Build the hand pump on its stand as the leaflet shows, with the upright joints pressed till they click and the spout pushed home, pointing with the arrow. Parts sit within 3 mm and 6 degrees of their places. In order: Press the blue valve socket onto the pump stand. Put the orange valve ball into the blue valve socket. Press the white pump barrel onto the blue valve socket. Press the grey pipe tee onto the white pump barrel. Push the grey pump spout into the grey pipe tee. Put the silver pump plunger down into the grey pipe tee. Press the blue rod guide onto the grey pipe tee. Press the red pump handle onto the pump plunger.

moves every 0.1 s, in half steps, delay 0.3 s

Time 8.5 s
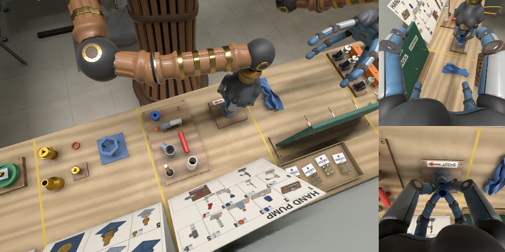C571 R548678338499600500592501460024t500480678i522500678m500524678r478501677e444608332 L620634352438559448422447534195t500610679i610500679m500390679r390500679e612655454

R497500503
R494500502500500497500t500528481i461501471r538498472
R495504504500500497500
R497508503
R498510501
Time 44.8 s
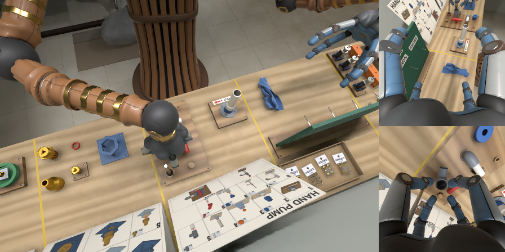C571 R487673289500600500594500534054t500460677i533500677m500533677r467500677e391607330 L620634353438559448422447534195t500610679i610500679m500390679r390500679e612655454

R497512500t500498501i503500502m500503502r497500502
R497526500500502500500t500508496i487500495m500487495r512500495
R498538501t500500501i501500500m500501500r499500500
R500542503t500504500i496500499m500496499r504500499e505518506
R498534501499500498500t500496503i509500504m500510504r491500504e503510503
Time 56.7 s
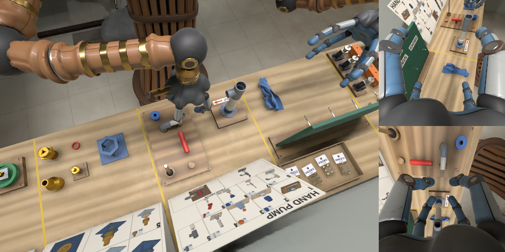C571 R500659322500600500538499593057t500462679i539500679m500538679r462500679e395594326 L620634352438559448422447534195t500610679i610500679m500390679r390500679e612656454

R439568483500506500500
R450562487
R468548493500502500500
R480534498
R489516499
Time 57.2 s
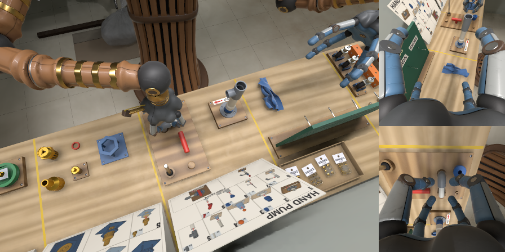C571 R480678316500600501542499591057t500462679i539500679m500538679r462500679e377604333 L620634353438559448422447534195t500610679i610500679m500390679r390500679e612655454

R496504501
hold
hold
R501510502e507498496
R503522500497500500500
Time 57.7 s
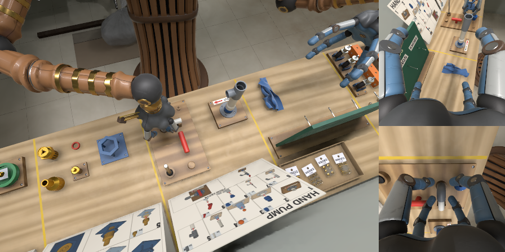C571 R475686314500600501543499590057t500462679i539500679m500538679r462500679e373608335 L620634353438559448422447534195t500610679i610500679m500390679r390500679e612655454

R502530499
R498536501
R498532501
R498520501
R497510503
hold
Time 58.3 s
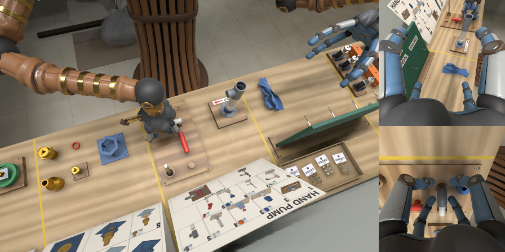C571 R476692314500600500543500590057t500462679i539500679m500538679r462500679e374611336 L620634352438559448422447534195t500610679i610500679m500390679r390500679e612655454

hold
hold
R501498502t500505500i496500500m500496500r505500500
R503498503
R504498505t500505500i496500500m500496500r505500500
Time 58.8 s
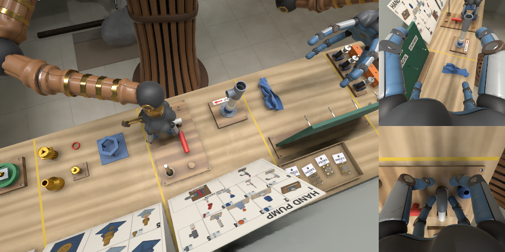C571 R476695314500600500543500590057t500462679i539500679m500538679r462500679e375613336 L620634353438559448422447534195t500610679i610500679m500390679r390500679e612655454

R507498505t500505500i495500500m500495500r505500500
R507498505t500505500r505500500
R507500505t500505500i495500500m500495500r505500500
R505500503t500505500i495500500m500495500r506500500
R503498503t500505500i495500500m500495500r506500500
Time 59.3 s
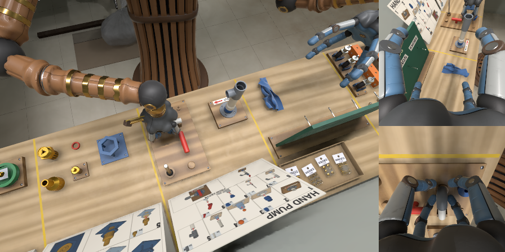C571 R478695315500600500543500590044t500469679i533500679m500533679r468500679e376613336 L620634353438559448422447534195t500610679i610500679m500390679r390500679e612655454

Rt500505500i495500500m500495500r506500500
Rt500505500i495500500m500495500r506500500
Rt500505500i495500500m500495500r506500500
R498496501t500505500i495500500m500495500r506500500
R498484501t500500499i495500500m500499500r501500499
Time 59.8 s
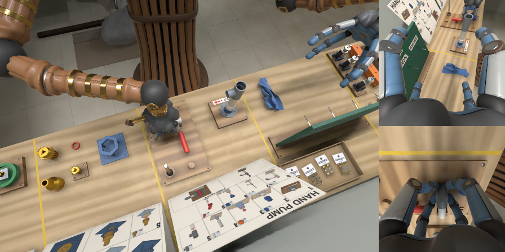C571 R479695315500600500543500590030t500477679i527500679m500526679r476500679e377613336 L620634352438559448422447534195t500610679i610500679m500390679r390500679e612655454

R501468504t500507496i491500495m500490495r511500494
R514454507t500518489i475500484m500474484r527500483
R530444509t500527483i464500474m500463474r538500473e530474480
R548436515t500521487i471500481m499470480r532500479e548468473
R565430519m499470482r531500480e560468472
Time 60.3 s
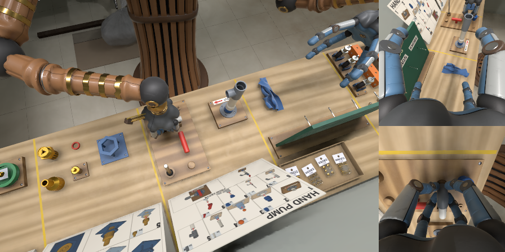C571 R480691315500600499543500590024t500479679i523500679m500523679r479500679e377611335 L620634352438559448422447534195t500610679i610500679m500390679r390500679e612655454

R573430523t500520488m499471482e572468472
R576432523500498500500
R577436525
R577440525
R570452522502500499500
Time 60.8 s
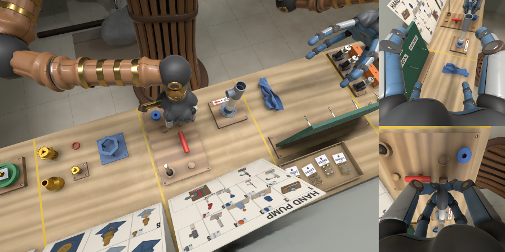C571 R496673320500600499543501590022t500481678i522500678m501522678r481500679e390603329 L621634352438559448422447534195t500610679i610500679m500390679r390500679e612655454

R561464520e568478491
R544480516t500522487i469499480m498469480r533500478
R529494510t500520488i471499482m498471482r531500480
R512502505
hold
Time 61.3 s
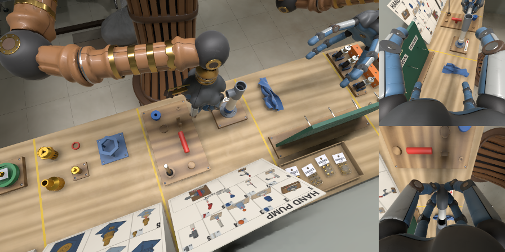C571 R516660325500600500542500591021t500481678i522500678m501522678r481500679e410596324 L620634352438559448422447534195t500610679i610500679m500390679r390500679e612656454

R497498503
hold
hold
R500500503498498501500
R501500504497498503500
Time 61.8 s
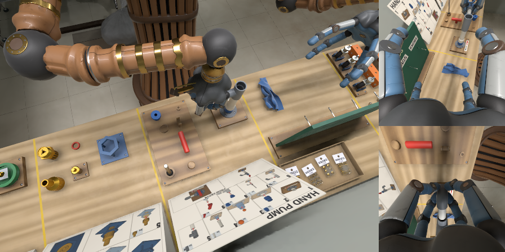C571 R518660326500600500542500591022t500481678i522500678m501522678r481500679e414596324 L620634352438559448422447534195t500610679i610500679m500390679r390500679e612656454

R504498505
R507498505
R508498506
R508498506
R508498506
R508498506
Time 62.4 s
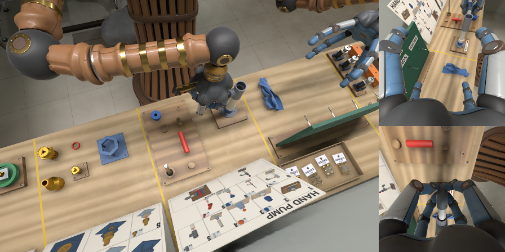C571 R520660327499600499541502591022t500481678i522500678m501522678r481500679e416595324 L620634353438559448422447534195t500610679i610500679m500390679r390500679e612656454

R508498506
R508498506
R508498506
R509498505
R508498504
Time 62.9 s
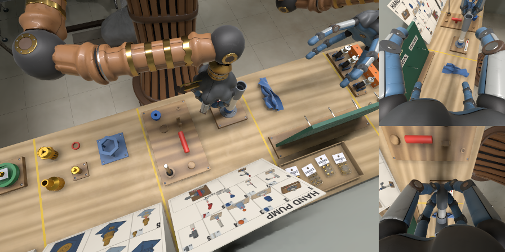C571 R522660328499600499541502591022t500481678i522500678m500522678r480500679e419595324 L620634352438559448422447534195t500610679i610500679m500390679r390500679e612656454

R507498505
R508498506
R508498506
Rt500523485i467499477m498468478r534501476
Rt500526483i463499474m497464475r538501473
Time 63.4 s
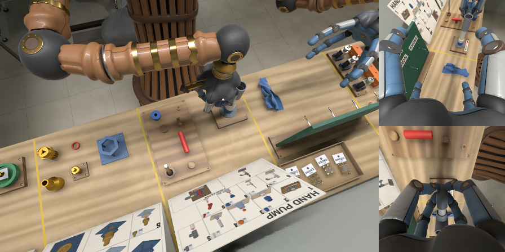C571 R525660329499600499541502591022t500480678i522500678m501522678r481500679e422596324 L620634353438559448422447534195t500610679i610500679m500390679r390500679e612656454

R505496506t500529481i460499470m497461472r541501469
hold
Rt500524485i468499480m497467477r533501478
Rt500515492i483499492m497479488r517501491
Rt500480507i532500509m498516506r468501509
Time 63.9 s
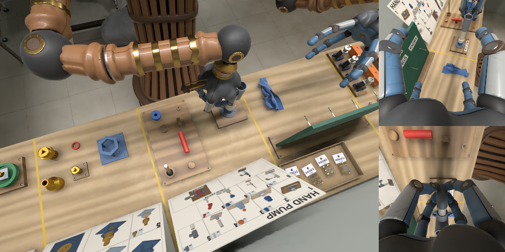C571 R525661329498600499542502591021t500480678i522499678m501521678r481499678e423596324 L620634352438559448422447534195t500610679i610500679m500390679r390500679e612656454

Rt500443508i594501499m498562508r403501499
Rt500419502i612502485m499578504r385501485
Rt500434495i585501477m501564499r412500477
Rt500469494m501536494r459500479
Rt500487495i516500489m500521494r484500489
Rt500493497i511500491r489500491
